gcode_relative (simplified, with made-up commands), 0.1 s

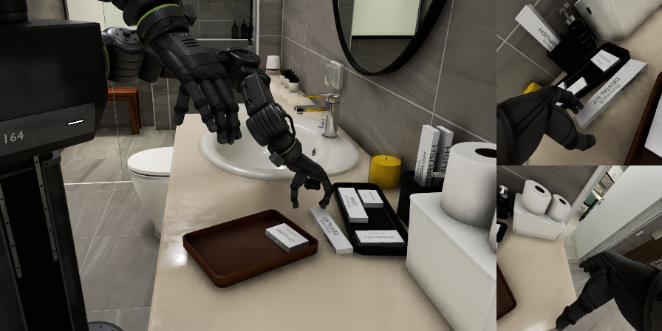R 507 23 1088, 0 0 -100, 100 0 0, 81, tips 13 -10 103, 18 89 104, 3 90 105, -11 90 102, -24 88 86. L 472 377 821, 0 -1 -100, -72 -70 1, 46, tips 13 -10 104, 20 -68 105, 5 -69 106, -8 -34 55, -18 -33 50. Camera 877 -356 1249, -57 73 -38, 78 62 1

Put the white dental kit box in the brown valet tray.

T2 G91 G1 X9.2 Y-3.4 Z0.8 A0.2 B0.1 C1.5 S45.9
